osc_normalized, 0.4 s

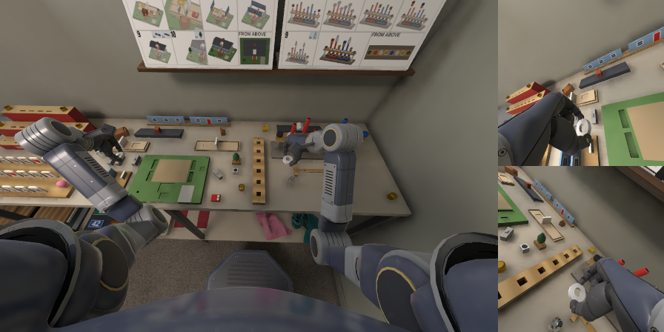R 479 -133 112, -5 10 -99, 93 38 -1, 19, tips 15 23 125, 15 69 125, 7 45 63, -10 42 56, -22 42 51. L 464 491 128, 1 -2 -100, -92 -38 0, 18, tips 14 -23 125, 15 -68 126, 6 -45 63, -10 -43 56, -22 -42 51. Base. Camera 105 2 609, 56 2 -83, 3 -100 0

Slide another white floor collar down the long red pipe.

[0.000, -0.002, 0.000, 0.000, 0.000, 0.000, 0.93, 0.000, 0.000, 0.000, 0.000, 0.000, 0.000, 0.000, 0.000, 0.000, 0.000, 0.000, 0.000, 0.000, 0.000, 0.000, 0.000, -0.002, 0.001, 0.000, 0.000, 0.000, 0.94, 0.000, 0.000, 0.000, 0.000, 0.000, 0.000, 0.000, 0.000, 0.000, 0.000, 0.000, 0.000, 0.000, 0.000, 0.000, -0.050, -0.647, -0.003]
